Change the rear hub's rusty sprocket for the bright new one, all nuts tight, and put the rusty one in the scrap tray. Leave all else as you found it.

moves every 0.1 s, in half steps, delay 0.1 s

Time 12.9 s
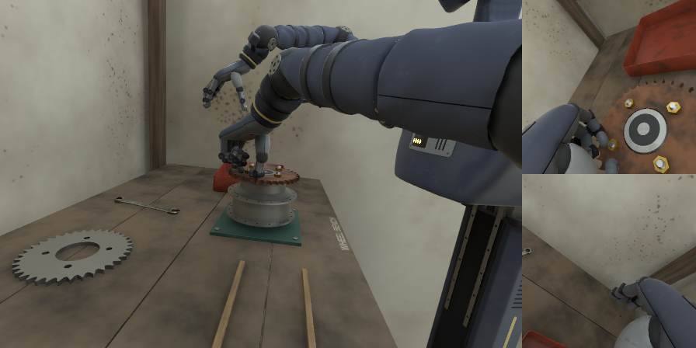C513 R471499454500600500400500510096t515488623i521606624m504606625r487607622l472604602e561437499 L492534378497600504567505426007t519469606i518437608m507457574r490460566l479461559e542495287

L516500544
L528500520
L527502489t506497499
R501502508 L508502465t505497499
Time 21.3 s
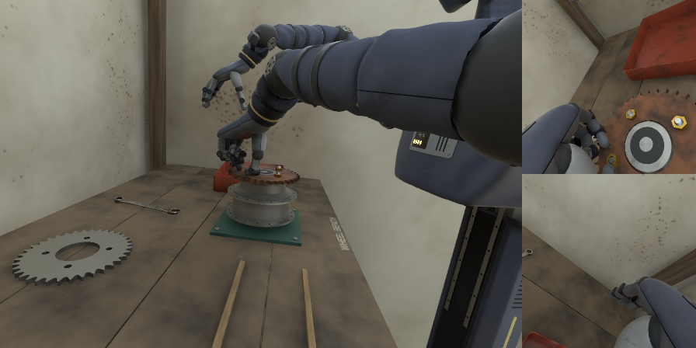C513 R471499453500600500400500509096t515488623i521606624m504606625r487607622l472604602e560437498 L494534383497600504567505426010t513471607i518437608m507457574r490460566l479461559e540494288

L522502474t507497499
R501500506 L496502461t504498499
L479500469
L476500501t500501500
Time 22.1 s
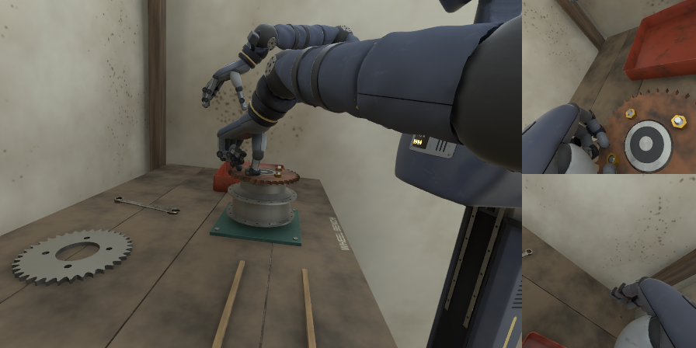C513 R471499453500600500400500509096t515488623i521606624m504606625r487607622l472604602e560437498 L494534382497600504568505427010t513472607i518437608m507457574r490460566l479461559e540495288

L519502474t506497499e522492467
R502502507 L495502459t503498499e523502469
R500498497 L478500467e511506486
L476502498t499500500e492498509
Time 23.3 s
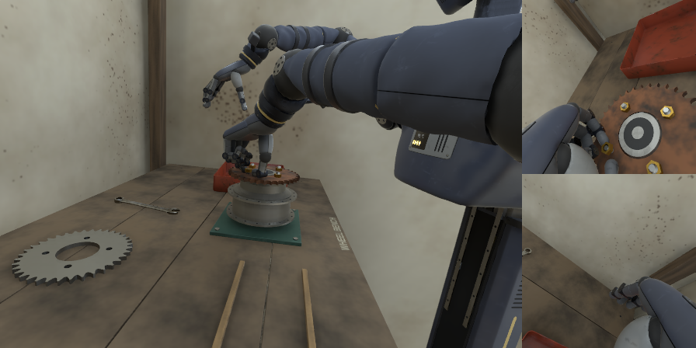C513 R471499455500600500400500510096t515488623i521606624m504606625r487607622l472604602e561438499 L493534377497600504567505426007t519469606i518436608m507457574r490460566l479461559e543494284

L485500537t498500500
R499500502 L506500549
L522500536
R500500503 L527502504t504498499
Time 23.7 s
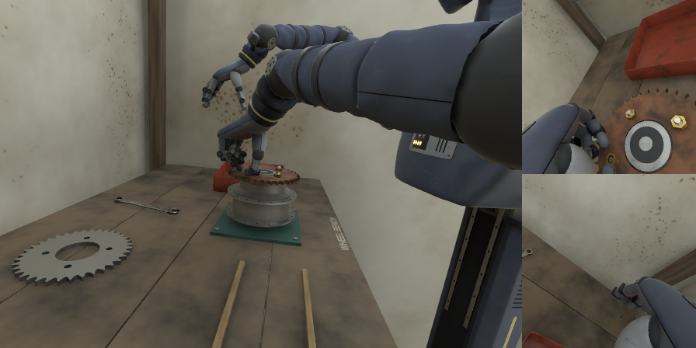C513 R471499453500600500400500509096t515488623i521606624m504606625r487607622l472604602e560438498 L493534382496600503568505427010t511471607i518437608m507457574r490460566l479461559e540494288

L522502474t507497499e523498469
R501502508 L496502461t504498499e523496469
L479500469t502500500e511494483
R499500494 L476502501t500501500
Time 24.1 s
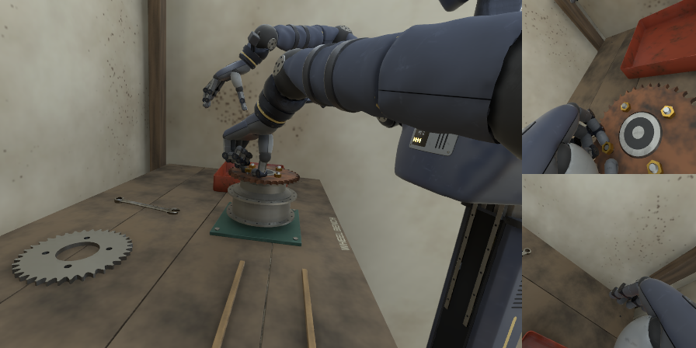C513 R471500455500600500400500510096t515488623i521606624m504606625r487607622l472604602e561438499 L493534377496600504567505426007t519468606i518436608m507457574r490460566l479461559e543494284

L482500537i500502499
R500498500 L505500548t499501501
R502502504 L523500535
L529502506i500500501
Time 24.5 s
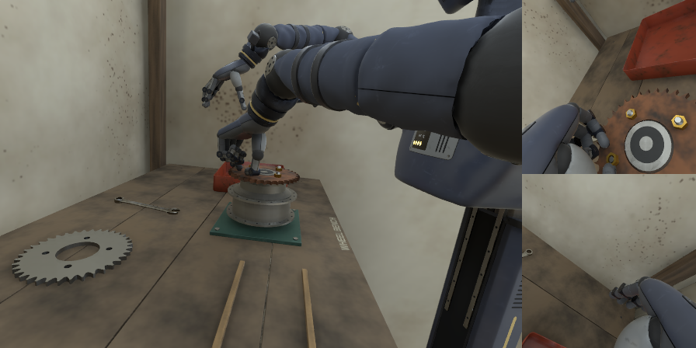C513 R471499453500600500400500509096t515488623i521606624m504606625r487607622l472604602e560438498 L493534382496600503568505427009t512471607i518437607m507457574r490460566l479461559e540494288

L522502477t506498499
R499500507 L496502461t504498499
L479502462i500500499
R499498494 L480502471t499500500
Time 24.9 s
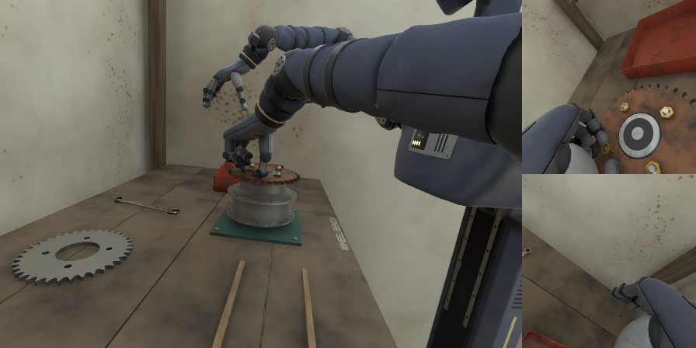C513 R471499455500600500400500510096t515488623i521606624m504606625r487607622l472604602e561438499 L493534376496600504567505426007t519468606i518436608m507457574r490460566l479461559e544494284

Li500502499
R500500500 L500500500
R500502503
Lt500501500
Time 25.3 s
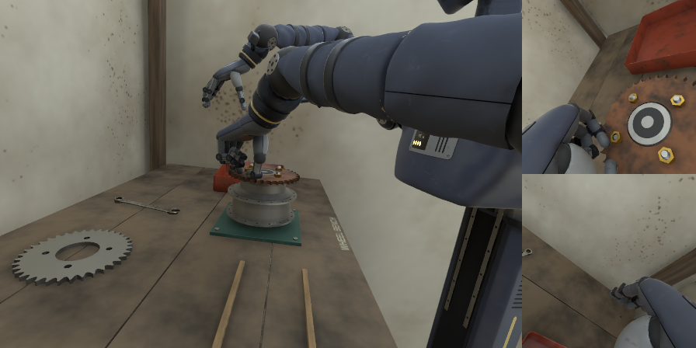C513 R471499454500600500400500510096t515488623i521606624m504606625r487607622l472604602e561438498 L493534376497600504567505426007t517469606i518437608m507457574r490460566l479461559e544494283

hold
L499498504500498500500t500505501i500497500
L497496516500496500500
L499496520498486499500t500503500
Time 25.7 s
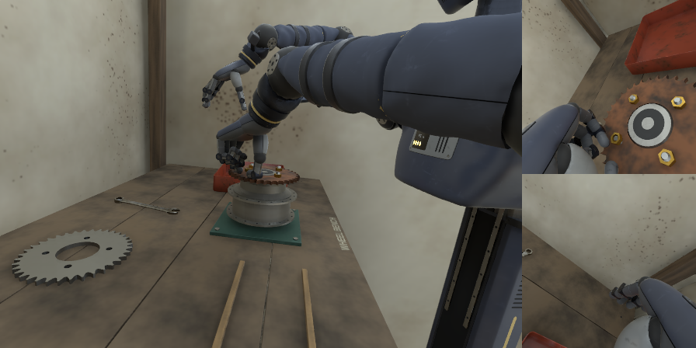C513 R471499454500600500400500510096t515488623i521606624m504606625r487607622l472604602e561438498 L492534377497600504569505428013t517473607i518435608m507457574r490460566l479461559e543494284

L503498518495468496500t500500499
L507498514497460495500
L508498509498464496500t500499500
L506500505497476497500
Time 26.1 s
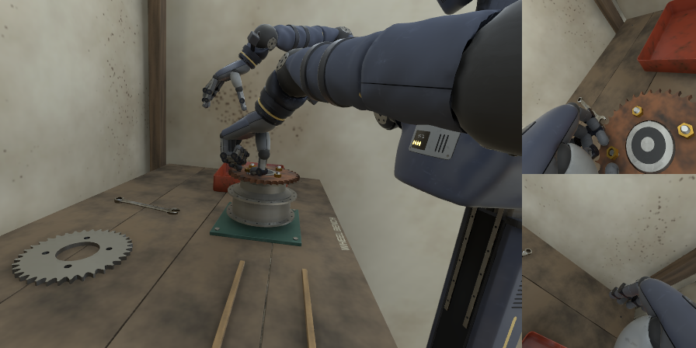C513 R471499454500600500400500510096t515488623i521606624m504606625r487607622l472604602e561438498 L494533380500600501586501449012t517473606i518434608m507457574r490460566l479461559e540492289

hold
L500500500500498500500
hold
hold
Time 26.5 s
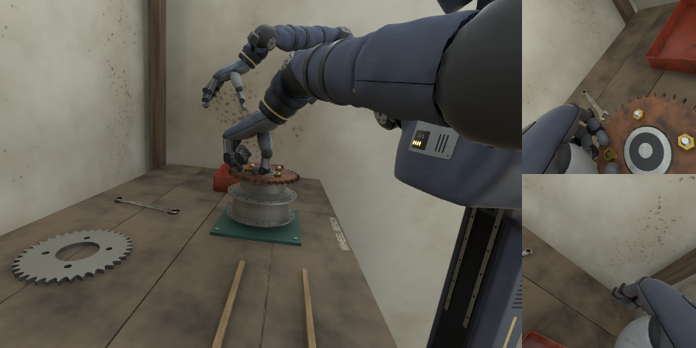C513 R471499454500600500400500510096t515488623i521606624m504606625r487607622l472604602e561438498 L494533380500600500587500451012t517472606i518434608m507457574r490460566l479461559e539492290

hold
L502500501
hold
L502500501
Le500488500
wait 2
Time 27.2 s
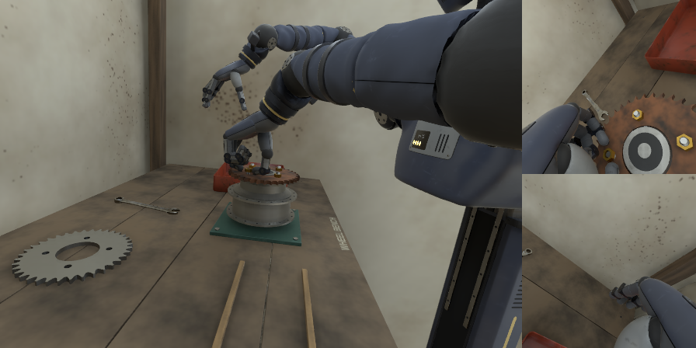C513 R471499454500600500400500510096t515488623i521606624m504606625r487607622l472604602e560437498 L494533380500600500587500451012t517472606i518434608m507457574r490460566l479461559e539490290

Lt500496500i500504500
Lt500495500i500505500
Li500505500
Li501505500
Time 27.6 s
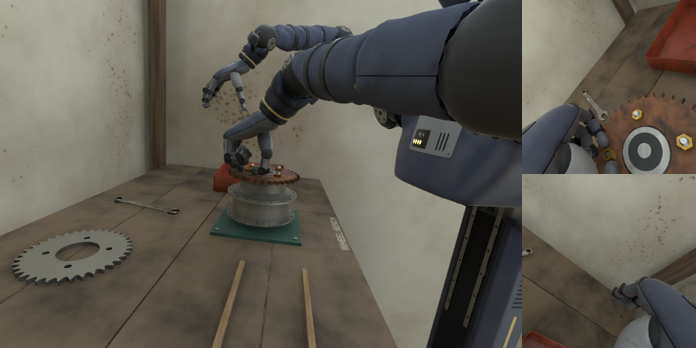C513 R471499454500600500400500510096t515488623i521606624m504606625r487607622l472604602e560437498 L494534380500600500587500451006t517469606i518438608m507457574r490460566l479461559e539491290

Lt500498500i501505500
Lt500503500i500505500
Lt500501499i500501499
Lt501497498i501503498m500500499r500500499l500500499
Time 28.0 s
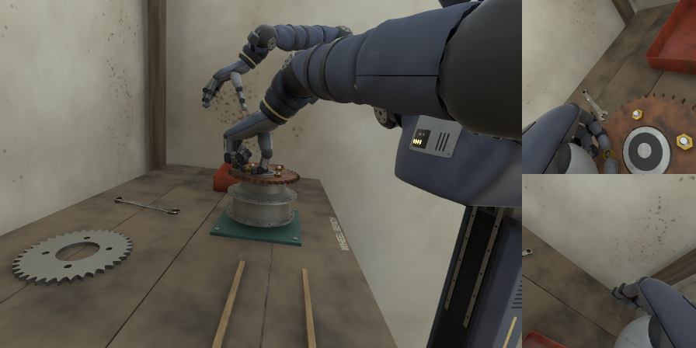C513 R471499454500600500400500510096t515488623i521606624m504606625r487607622l472604602e560437498 L494533380500600500587500451004t517469607i518443608m507457574r490460566l479461559e539490290

Lt501493497i501505496m500500497r500500497l500500497
Lt501492497i501507496
L500498500500498500500m500500497r500500497l500500497
L500496500500490500500t500493497i501508496m500500497r500500497
